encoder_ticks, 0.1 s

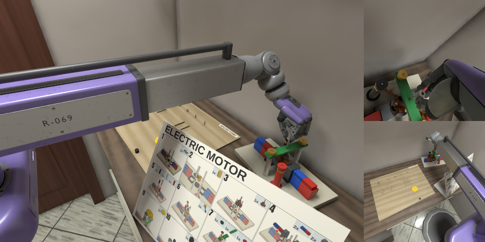R joints 4 88 228 -35 -72 66, 816 -145 172, -2 -3 -100, 44 -90 2, 6, tips 15 37 121, 24 60 122, 6 56 123, -8 28 64, -17 31 57. Torso joints 696. Base. Camera 282 -422 584, 41 72 -57, 86 -51 -3
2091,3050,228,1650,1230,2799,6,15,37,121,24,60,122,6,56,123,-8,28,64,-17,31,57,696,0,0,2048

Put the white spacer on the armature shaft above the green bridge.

2091,3049,227,1650,1231,2800,0,15,48,117,23,53,120,5,49,119,-8,29,62,-17,31,57,696,0,0,2048
